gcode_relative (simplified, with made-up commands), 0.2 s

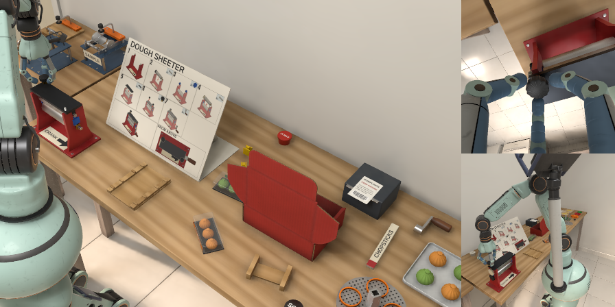R 313 285 1033, -1 0 -100, -84 -55 0, 33, tips 0 -25 146, 22 12 147, -21 12 147. Base. Camera -561 -1027 2076, 60 41 -69, 56 -83 0

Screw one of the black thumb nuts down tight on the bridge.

G91 G1 X0.0 Y0.0 Z0.0 A0.0 B0.0 C0.0 S23.7
M100 (thumb) 0.0 5.0 0.0
M100 (index) -4.3 -1.6 -0.3
M100 (middle) 3.6 -2.4 0.1
